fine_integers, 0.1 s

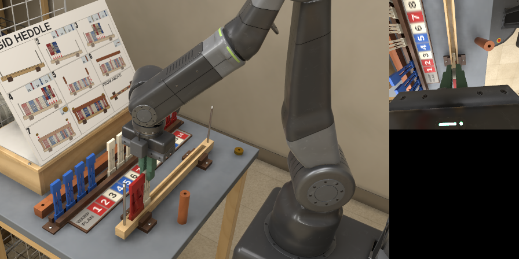R 408 116 135, 0 0 -100, -100 1 0, 7. Base. Camera -11 744 801, 36 -73 -58, -86 -50 9
40773,11613,13542,22066,-22294,2,691,0,0,0

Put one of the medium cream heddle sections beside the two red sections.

40832,11664,13400,22063,-22292,11,2191,-10,-19,-4
